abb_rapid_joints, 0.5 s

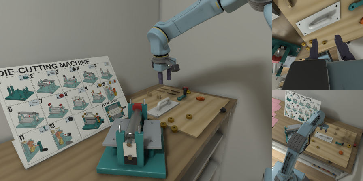R joints 23 28 22 90 -43 74 -4, 585 -106 156, 5 -18 -98, -17 -97 17, 42. Torso joints 453. Base. Camera 227 464 336, 64 -70 -32, -75 -66 -3
MoveAbsJ [22.9,27.5,22.0,89.8,-43.4,74.2,-4.3], vmax, fine, tool0;
g_MoveTo 41.7;
Set_torso [453.5];
Set_base [0.0,0.0,0.0];

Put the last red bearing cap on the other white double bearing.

MoveAbsJ [26.0,35.0,10.6,82.1,-44.9,66.3,17.6], vmax, fine, tool0;
Set_base [0.0,0.2,0.0];
